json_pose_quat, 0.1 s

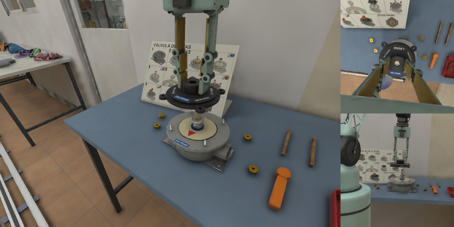R 638 -268 234, 0 2 -100, 0 -100 -2, 53. Base. Camera 276 -490 406, 64 55 -54, 62 -78 -6
{"arm": {"position": [0.638, -0.268, 0.234], "rotation": [0.010, -1.000, 0.000, 0.000], "gripper": 0.053}, "base": [0.000, 0.000, 0.000]}

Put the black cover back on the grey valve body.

{"arm": {"position": [0.640, -0.284, 0.221], "rotation": [-0.001, -1.000, 0.001, 0.000], "gripper": 0.045}}
